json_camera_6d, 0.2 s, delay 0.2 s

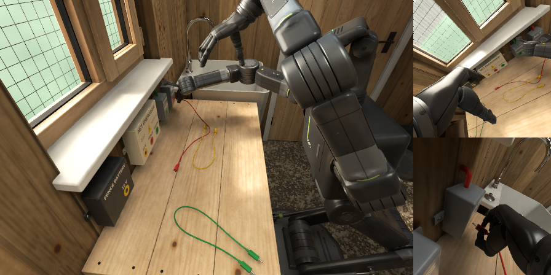R -153 -212 1192, -26 59 77, 3 -79 61, 2, tips 19 34 107, 18 58 108, 6 45 63, -11 43 56, -22 42 51. L 50 -232 649, 1 79 62, 99 6 -9, 96, tips 15 12 123, 21 -106 124, 4 -106 125, -13 -107 122, -28 -104 102. Base. Camera 641, -1 -79 -62
{"right": {"position": [-0.153, -0.212, 1.192], "rotation": [-0.964, -0.186, -0.190, 0.031, -0.789, 0.614], "gripper": 0.002, "thumb": [0.019, 0.034, 0.107], "index": [0.018, 0.058, 0.108], "middle": [0.006, 0.045, 0.063], "ring": [-0.011, 0.043, 0.056], "little": [-0.022, 0.042, 0.051]}, "left": {"position": [0.050, -0.232, 0.649], "rotation": [0.105, -0.615, 0.781, 0.994, 0.057, -0.089], "gripper": 0.096, "thumb": [0.015, 0.012, 0.123], "index": [0.021, -0.106, 0.124], "middle": [0.004, -0.106, 0.125], "ring": [-0.013, -0.107, 0.122], "little": [-0.028, -0.104, 0.102]}, "base": [0.000, 0.000, 0.000]}

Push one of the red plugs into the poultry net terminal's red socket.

{"right": {"position": [-0.162, -0.212, 1.192], "rotation": [-0.964, -0.163, -0.209, -0.001, -0.787, 0.616], "gripper": 0.000, "thumb": [0.020, 0.047, 0.100], "index": [0.021, 0.045, 0.100], "middle": [0.006, 0.044, 0.063], "ring": [-0.011, 0.043, 0.056], "little": [-0.022, 0.042, 0.051]}, "left": {"position": [0.049, -0.232, 0.649], "rotation": [0.105, -0.615, 0.782, 0.994, 0.056, -0.089], "gripper": 0.096, "thumb": [0.015, 0.012, 0.123], "index": [0.021, -0.106, 0.124], "middle": [0.004, -0.106, 0.125], "ring": [-0.013, -0.107, 0.122], "little": [-0.028, -0.104, 0.102]}, "base": [0.000, 0.000, 0.000]}
